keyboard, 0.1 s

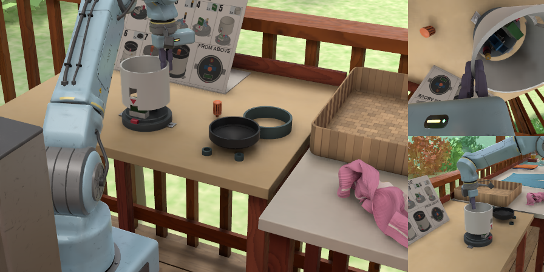R -100 627 1548, 3 100 -9, -92 0 -40, 4. Camera 1572, 0 47 88, 100 0 0

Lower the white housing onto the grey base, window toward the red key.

> f3 x4
